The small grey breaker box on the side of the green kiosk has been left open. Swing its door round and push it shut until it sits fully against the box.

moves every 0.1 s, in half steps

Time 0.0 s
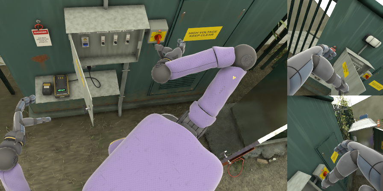C563 R559718417478546586597500525082t517489604i526592607m507592607e614680379 L437730343572530563566498425083t517511604i526408607m507408607e437779259

R502498498 L502498498
L505502503500502502500
L510510512503506506500
L519522527506512511500
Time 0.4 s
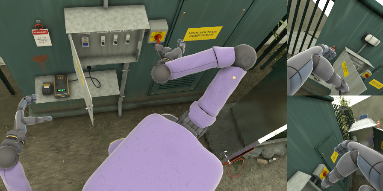C563 R559718417478546586597500525082t517489604i526592607m507592607e614680379 L438732346573531561564501423083t517511604i526408607m507408607e437780259

L528534544507518517500
L534542555508522521500
L541546560510524525500
L545548561510526525500e508496525
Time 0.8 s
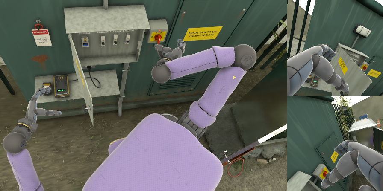C563 R559718417478546586597500525082t517489604i526592607m507592607e614680379 L446742358577540550548515414083t517511604i526408607m507408607e442782265

L547548561510526525500e495484517
L547546557510526525500e493480519
L552546554510526525500e494476523
L551540546510522523500e494472523
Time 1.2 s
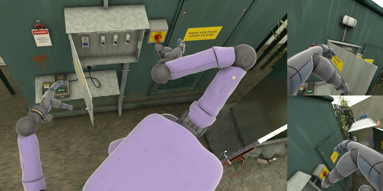C563 R559718417478546586597500525082t517489604i526592607m507592607e614680379 L457753371577551538526529408083t517511604i526408607m507408607e440778270

L545532535509518519500e503482526
L537522524507514515500
L527512514504510509500
L515504505
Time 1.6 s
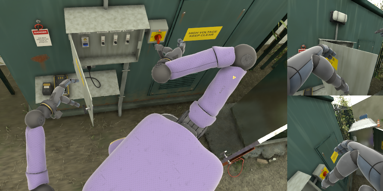C563 R559718417478546586597500525082t517489604i526592607m507592607e614680379 L464758376575557533514535407083t517511604i526408607m507408607e442775275

L506500499500502502500
L501498496
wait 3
L501496496
L501494494
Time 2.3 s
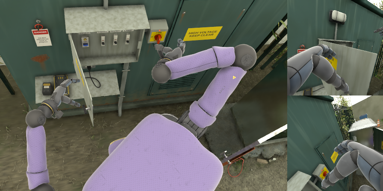C563 R559718417478546586597500525082t517489604i526592607m507592607e614680379 L464758376575557532514534407083t517511604i526408607m507408607e442775275

hold
hold
hold
L514498501
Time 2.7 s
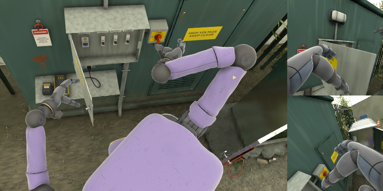C563 R559718417478546586597500525082t517489604i526592607m507592607e614680379 L464758376575557532514534407083t517511604i526408607m507408607e442775275

L528498509
L544498517502496500500
L557500522502492500500
L573500532502488500500
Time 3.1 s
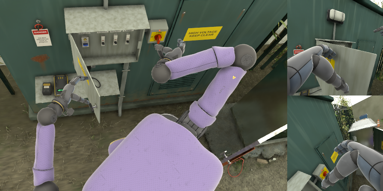C563 R559718417478546586597500525082t517489604i526592607m507592607e614680379 L475758381574557536518535408083t517511604i526408607m507408607e445777278

L580500541504486499500
L580498551504486499500
L577498557504486499500e530486545
L572498562506488497500e518466546
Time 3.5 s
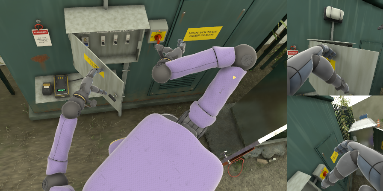C563 R559718417478546586597500525082t517489604i526592607m507592607e614680379 L492758393570555545527538411083t517511604i526408607m507408607e453777286

L568500565506490497500e519456549
L565500568504492497500e528450556
L563500568504492497500e534446557
L554498562e536446553
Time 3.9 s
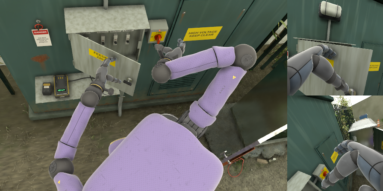C563 R559718417478546586597500525082t517489604i526592607m507592607e614679379 L506759409569552551533539414083t517511604i526408607m507408607e458766298

R497498494 L542498552504498499500e534450545
R484500493e475480494 L527498536e528460532
R468506489e454470494 L513496518502498500500e517472517
R444512482500494500500 L501496494e496490501
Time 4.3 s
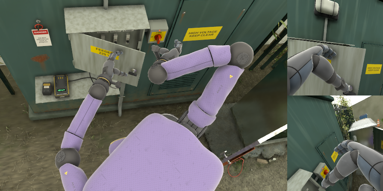C563 R554719416478546586597500525082t517489604i526592607m507592607e609676378 L511759416569551552534541415083t517511604i526408607m507408607e464758305

R423520477498486498500 L491498473e475504486
R414522475495476497500 L479498449e452512468
R414524475493468495500e438496517 L469496428e430512451
R422524475493464495500e456512528 L460494414e420504439
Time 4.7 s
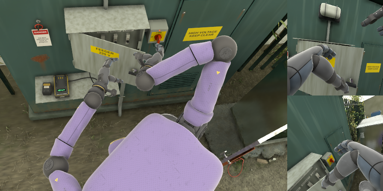C563 R535725411464550578590498543082t517489604i526592607m507592607e593672380 L506758405568551553535541416083t517511604i526408607m507408607e454760298

R431524478493462495500e469526540 L455494408e421504431
R440524480493464495500e478524534 L450492411e430504427
R442528484493464495500e480520526 L446492414e436502424
R443532488493462495500e484530533 L444492414e439496421
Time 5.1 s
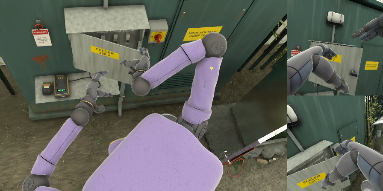C563 R521731408446556563575498566082t517489604i526592607m507592607e587677387 L494757386568551553535541416083t517511604i526408607m507408607e439762282

R444536492493462493500e485538539 L445492418e446488422
R447544497493464495500e485542541 L454492433500502498500
R450554503493464495500e488552545 L464492447
R455562512495466495500e492556544 L475494462
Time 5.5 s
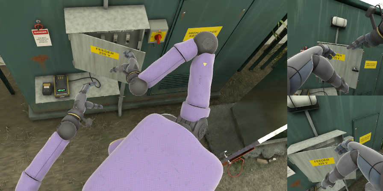C563 R508743408434562543554499584082t517489604i526592607m507592607e584686396 L484756372569550552534541415083t517511604i526408607m507408607e429759267

R465568522495472497500 L485496474
R481564532496480499500 L494496487
R498552537498488498500
R514532542502502498500
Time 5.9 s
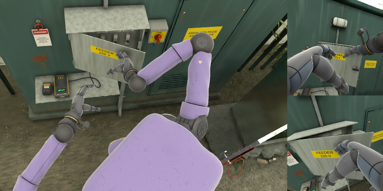C563 R504755414430564533543500590082t517489604i526592607m507592607e585696403 L483756370569550552534541415083t517511604i526408607m507408607e427758263

R525514546506512497500
R533504557509518496500
R537502569511520496500
R536502577511518496500
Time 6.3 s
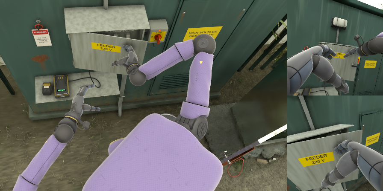C563 R512758430437563546554493584082t517489604i526591607m507591607e589699404 L483756370569550552534541415083t517511604i526408607m507408607e427758263

R534502577511516496500 L502498498
R526500568510510498500
R520498553506504499500
R513496536504502499500
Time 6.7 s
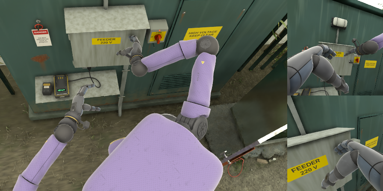C563 R517758444442561553559487580082t517489604i526592607m507592607e593702405 L483756370569550552534541415083t517511604i526408607m507408607e427758263

R508498525
R504498520502500500500
R501498516
R499498514
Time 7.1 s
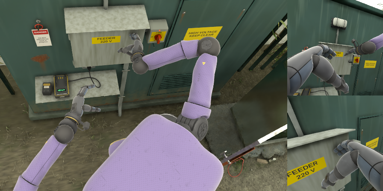C563 R518758447442561554560486579082t517489604i526587607m507587607e594702405 L483756370569550552534541415083t517511604i526408607m507408607e427758263

R496498513i500505499
Ri500507499
Ri500509499
Ri500510498
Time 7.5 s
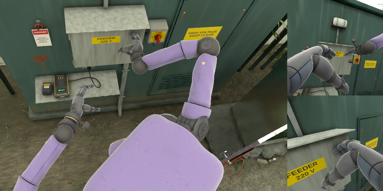C563 R518758447443561555560486578082t517489604i526587607m507587607e594702405 L483756370569550552534541415083t517511604i526408607m507408607e427758263

Ri500511498
Ri500512498 L503498504
Ri500513497 L503500506
Ri500514497 L501500506
Ri500514497
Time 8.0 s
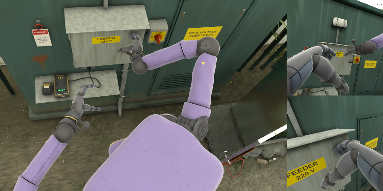C563 R518758447443561555560486578082t517489604i526587607m507587607e593702405 L483756370569550552534541415083t517511604i526408607m507408607e427758264

Ri500515496
Ri500516496
R497498509i500517496
R500498498i500517495
R502494479i500518495
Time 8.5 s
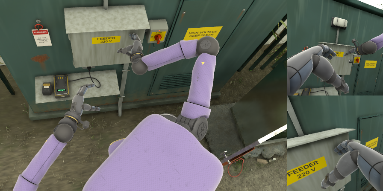C563 R518758446442561555560486579082t517489604i526592607m507592607e593702405 L483756371569550552534541415083t517511604i526408607m507408607e427758264

R511482449
R517468422i500507498
R517448412500500502500i500497501
R512436419i500495501
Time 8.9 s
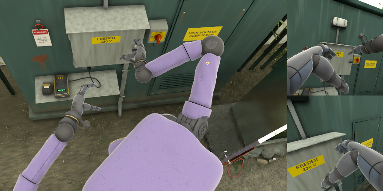C563 R521750431441560555560486579082t517489604i526596606m507596606e596698402 L483756371569550552534541415083t517511604i526408607m507408607e427758264

R507438436i500495501
R506446454
R505458471
R505472481
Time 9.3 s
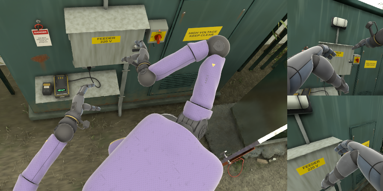C563 R522741422442560554560486579082t517489604i526592606m507592606e599692398 L483756371569550552534541415083t517511604i526408607m507408607e427758264

R503486491
hold
hold
hold
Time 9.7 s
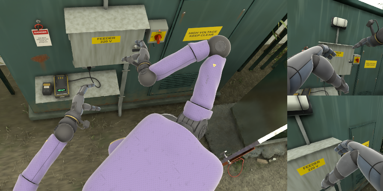C563 R522740422442560554560486579082t517489604i526592606m507592606e599692397 L483756371569550552534541415083t517511604i526408607m507408607e427758264

R501496496
hold
hold
hold
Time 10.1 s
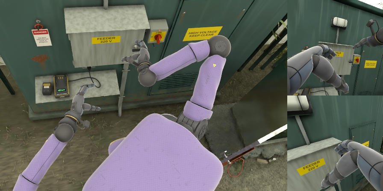C563 R522740422442560554560486579082t517489604i526592606m507592606e599692397 L483756371569550552534541415083t517511604i526408607m507408607e427758264

done
